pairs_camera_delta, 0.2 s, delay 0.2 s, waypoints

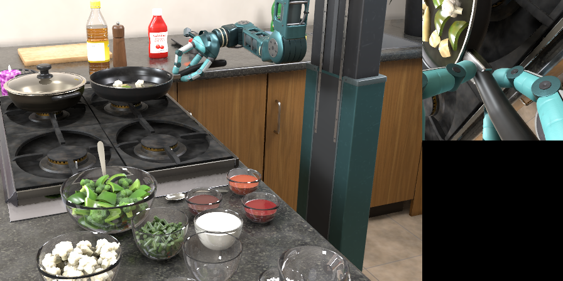R -88 -199 1788, -63 78 -3, 64 54 55, 13, tips 0 -27 151, 7 4 151, -7 4 152. Base. Camera 582, 1 -93 -37

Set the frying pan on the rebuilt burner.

position x=+30 y=+30 z=-74 rotation rx=-0.8 ry=-1.2 rz=+1.0 grip=+14 thumb thumb_x=+0 thumb_y=+29 thumb_z=-15 index index_x=-33 index_y=-19 index_z=-32 middle middle_x=+36 middle_y=-20 middle_z=-36 | base forward=+0 left=+0 turn_left=+0.0
